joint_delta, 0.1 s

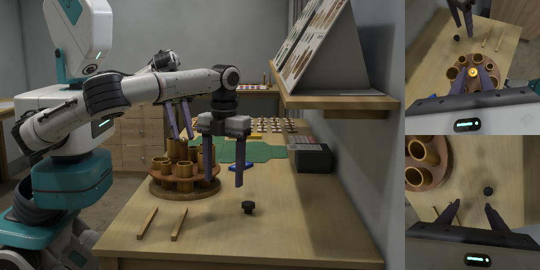R joints 118 33 -108 79 -67 93 -22, 521 -202 95, -1 0 -100, 91 -42 -1, 77. L joints 121 37 -91 121 -76 60 28, 393 -16 163, 29 -51 -81, -87 -50 0, 35. Torso joints 192. Base. Camera 579 -1248 458, -10 97 -23, 99 10 -2

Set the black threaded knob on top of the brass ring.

R456441504382481493410478 L501502502501502501499500
